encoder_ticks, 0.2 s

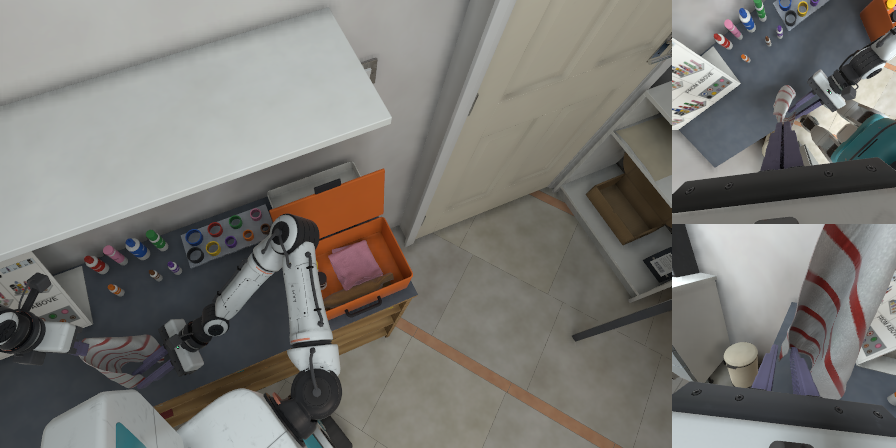R joints 96 34 -132 120 111 12 -33, 375 69 127, 14 89 -43, 99 -16 0, 23. L joints 135 19 -109 88 132 -91 18, 424 72 367, 0 0 -100, -68 -73 0, 2. Torso joints 357. Base. Camera -14 -242 1281, 31 -26 -91, -65 -76 -1
3143,2432,547,3410,3309,2190,1677,23,3584,2268,803,3045,3547,1012,2252,2,357,0,0,2048

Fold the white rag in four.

3143,2432,547,3410,3308,2190,1677,23,3585,2268,803,3045,3547,1012,2252,3,357,0,0,2048
